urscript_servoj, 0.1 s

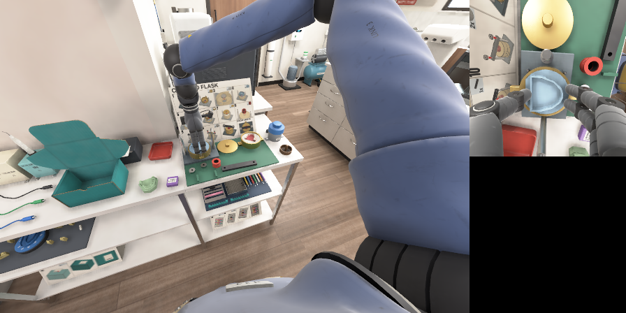R joints 118 19 -118 106 -66 20 -8, 728 -19 76, 0 0 -100, -100 -4 0, 61, tips 0 -42 176, 15 42 178, -15 42 178. Torso joints 600. Camera 135 -26 559, 68 -20 -71, -28 -96 0
servoj([2.0541, 0.3373, -2.0546, 1.8466, -1.1531, 0.3496, -0.1372])
rq_move(152)
set_thumb([0.000, -0.042, 0.176])
set_index([0.015, 0.042, 0.178])
set_middle([-0.015, 0.042, 0.178])
set_torso([0.600])

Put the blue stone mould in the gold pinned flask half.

servoj([2.0547, 0.3371, -2.0549, 1.8483, -1.1534, 0.3466, -0.1362])
rq_move(177)
set_thumb([0.000, -0.043, 0.176])
set_index([0.015, 0.043, 0.178])
set_middle([-0.015, 0.043, 0.178])
